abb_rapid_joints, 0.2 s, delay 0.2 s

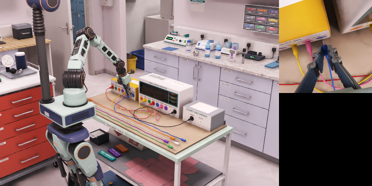R joints -44 54 -33 94 47 24 -13, 621 192 75, 34 1 -94, 0 -100 -1, 12. Torso joints 432. Base. Camera -983 -1633 1036, 64 68 -36, 73 -69 0
MoveAbsJ [-43.9,54.1,-32.6,94.3,46.8,24.1,-13.4], vmax, fine, tool0;
g_MoveTo 12.4;
Set_torso [431.7];
Set_base [0.0,0.0,0.0];

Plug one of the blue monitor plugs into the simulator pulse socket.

MoveAbsJ [-43.7,54.3,-32.2,94.1,46.9,23.7,-13.7], vmax, fine, tool0;
g_MoveTo 0.0;
